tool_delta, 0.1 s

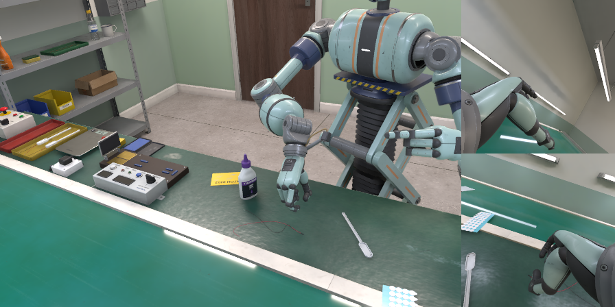R 131 651 817, 23 95 -19, -61 -2 -79, 17, tips 17 25 106, 17 69 108, 6 44 75, -10 40 66. L 308 394 709, -88 8 48, 46 41 78, 63, tips 15 6 125, 16 -99 126, 6 -44 74, -10 -40 66. Camera 1488, -5 50 87, 100 10 0

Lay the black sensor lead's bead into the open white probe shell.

R488479456498502499511t498492501i500508500m500500500r500500500 L469509538492487495486t500490499i500511497m500500500r500500500
